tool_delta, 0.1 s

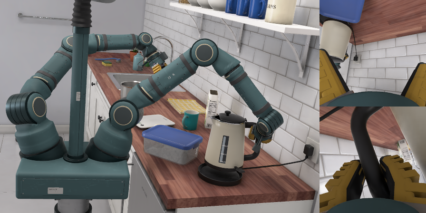R 453 535 1511, 7 61 79, -97 -14 20, 23. L 70 395 1815, 62 76 -22, 36 -3 93, 87. Camera 1624, 3 28 96, 99 -10 0

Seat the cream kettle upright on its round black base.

R504506491496500503478 L500500499500500500500
